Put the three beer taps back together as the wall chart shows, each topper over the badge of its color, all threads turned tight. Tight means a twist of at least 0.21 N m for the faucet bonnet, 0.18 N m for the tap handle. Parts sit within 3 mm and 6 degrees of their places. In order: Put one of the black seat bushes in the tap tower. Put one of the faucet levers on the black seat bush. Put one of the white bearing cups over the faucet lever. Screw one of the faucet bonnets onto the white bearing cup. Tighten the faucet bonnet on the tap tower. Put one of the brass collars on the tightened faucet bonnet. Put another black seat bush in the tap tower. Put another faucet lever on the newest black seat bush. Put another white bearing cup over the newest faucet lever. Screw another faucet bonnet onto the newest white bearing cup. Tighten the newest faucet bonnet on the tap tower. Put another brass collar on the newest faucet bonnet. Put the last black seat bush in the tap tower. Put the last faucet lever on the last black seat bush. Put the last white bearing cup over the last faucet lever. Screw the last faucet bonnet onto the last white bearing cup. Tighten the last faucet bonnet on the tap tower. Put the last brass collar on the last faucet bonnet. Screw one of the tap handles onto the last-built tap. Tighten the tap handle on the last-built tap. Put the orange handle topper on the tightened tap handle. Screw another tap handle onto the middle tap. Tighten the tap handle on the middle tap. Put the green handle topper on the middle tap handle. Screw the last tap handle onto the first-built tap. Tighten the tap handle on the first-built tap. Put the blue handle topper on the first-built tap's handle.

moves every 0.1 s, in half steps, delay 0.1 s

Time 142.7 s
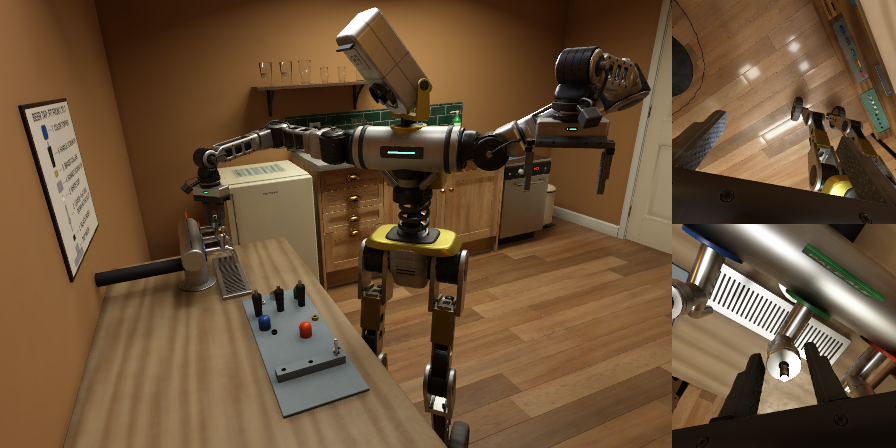C520 R395614575500600500409500542040e445551626 L602560445500600500409500541110e653517494

hold
R501500498500490500500
R500500500500450500500e500504500
R502500501500406500500
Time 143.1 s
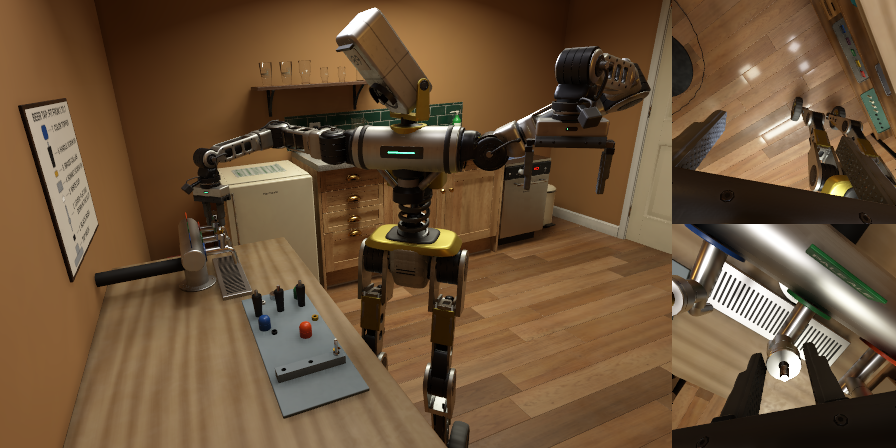C520 R395614575500600500403500526038e445551626 L602560445500600500409500541110e653517494

R501500503500386500500e500502500
R500500500500384500500
R498500499500384500500e498506499
R500500500500382500500
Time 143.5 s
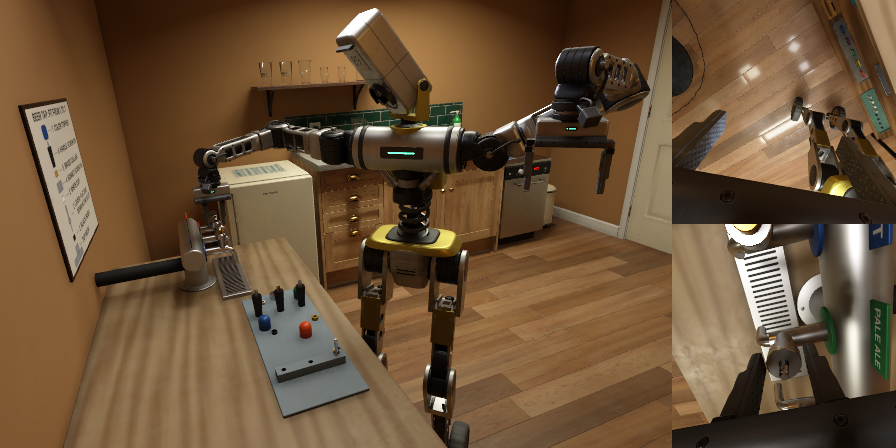C520 R395614575500600500412500452038e446551626 L602559445500600500409500541110e653517494

R500500500500382500500
R500500500500382500500e500500500
R500500500500382500500
R500500500500382500500e503504503
